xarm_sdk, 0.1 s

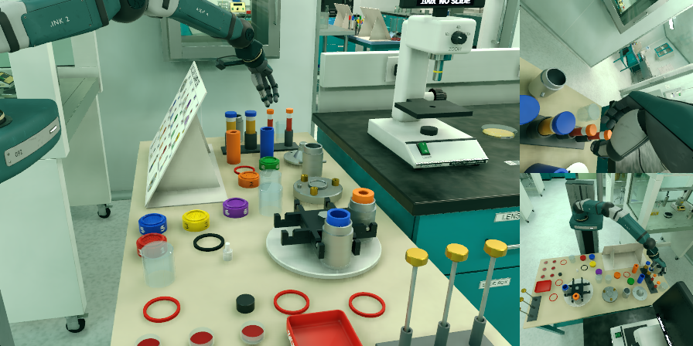R 579 606 155, 30 -10 -95, 31 95 0, 35, tips 15 22 124, 21 71 125, 4 71 125. Base. Camera 554 -738 485, 0 92 -39, 100 0 0
arm.set_servo_cartesian([579.0, 605.7, 155.4, -180.0, 18.2, 162.1])
arm.set_gripper_position(306)
arm.move_thumb(14.9, 21.8, 124.3)
arm.move_index(21.1, 71.3, 125.2)
arm.move_middle(4.2, 71.4, 125.0)
base.move(0.0, 0.0, 0.0)

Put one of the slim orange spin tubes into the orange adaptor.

arm.set_servo_cartesian([579.1, 606.9, 153.3, -180.2, 18.1, 162.0])
arm.set_gripper_position(303)
arm.move_thumb(15.0, 22.0, 124.6)
arm.move_index(21.1, 70.6, 125.3)
base.move(0.1, 0.0, 0.0)
